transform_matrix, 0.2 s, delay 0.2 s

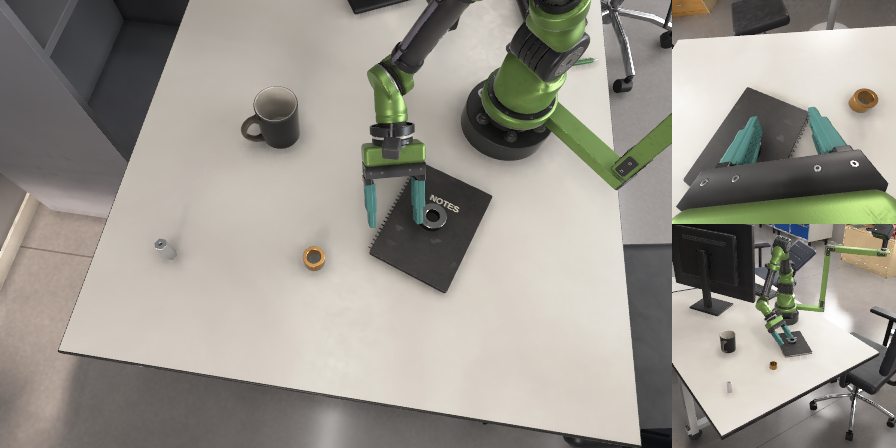R 331 49 75, 38 64 -67, 86 -51 -1, 66. Camera 590 237 777, -23 -31 -92, -81 59 0
matrix: 0.348 0.858 0.378 0.331 0.573 -0.514 0.639 0.049 0.742 -0.006 -0.670 0.075; gripper: 0.066

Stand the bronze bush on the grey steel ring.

matrix: 0.544 0.569 0.616 0.409 0.377 -0.822 0.427 0.019 0.750 0.000 -0.662 0.076
